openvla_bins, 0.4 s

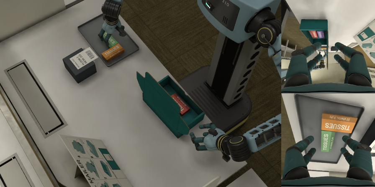R -141 -279 1854, -8 40 91, -71 62 -33, 70, tips 19 -43 131, 19 43 131, -19 43 131, -19 -43 131. L 224 157 1454, -46 -11 88, -77 55 -33, 32, tips 19 24 131, 19 -24 131, -19 -24 131, -19 24 131. Base. Camera 2316, -2 -49 -87

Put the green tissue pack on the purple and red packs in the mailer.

114 126 155 129 137 144 161 128 128 128 128 128 128 128 128 128 128 128 128 128 128 128 128 128 128 75 128 128 128 128 128 128 128 128 128 128 128 128 128 128 128
